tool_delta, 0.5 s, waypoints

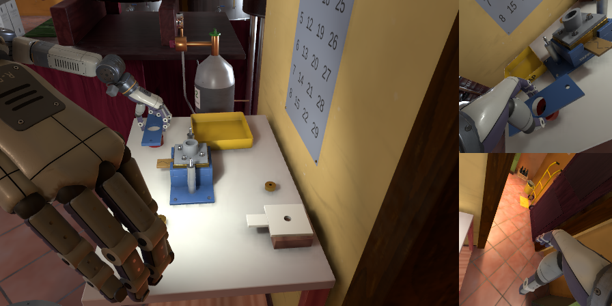R -101 200 178, 0 100 0, 92 0 -38, 96, tips 15 -12 123, 21 106 124, 4 106 125, -13 107 122, -28 104 102. L -238 536 939, 2 100 1, -100 2 -10, 51, tips 15 -14 124, 23 -80 125, 6 -80 125, -10 -43 56, -22 -42 51. Base. Camera 598, 2 56 83, 100 -3 0

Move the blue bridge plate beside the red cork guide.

R500500500 L502500514499501499485t504455485i498525495m500523493r500500500l500500500 B500500500
